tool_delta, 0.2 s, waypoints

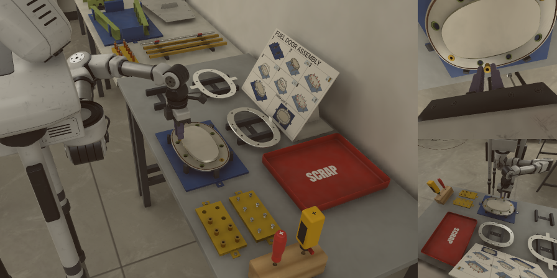R -95 843 1098, 1 100 -1, 40 -1 -91, 16. Base. Camera 1788, 1 62 79, 100 -1 0

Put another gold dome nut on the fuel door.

R500481511501500500484 B500500500
